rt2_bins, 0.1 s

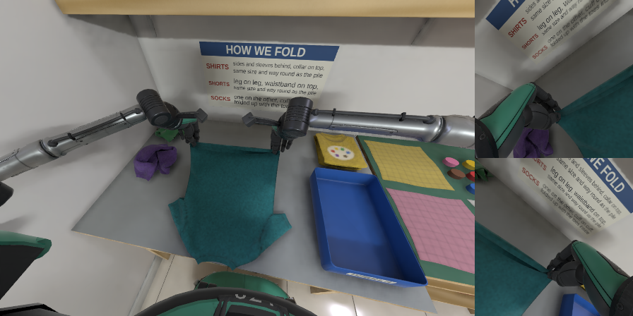R 518 -50 173, 0 0 -100, 100 1 0, 0, tips 13 40 125, 21 53 126, 3 51 126, -12 47 122, -27 48 110. L 518 236 172, 0 -1 -100, -100 -1 0, 0, tips 15 -40 125, 21 -53 126, 5 -50 125, -12 -47 122, -27 -49 110. Base. Head 9 43. Camera 119 13 555, 66 11 -74, 15 -99 -1

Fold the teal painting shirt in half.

0 136 128 120 128 128 128 255 128 128 128 128 128 128 128 128 128 128 128 128 128 128 128 136 128 120 128 128 128 255 128 128 128 128 128 128 128 128 128 128 128 128 128 128 128 128 128 128 128 128
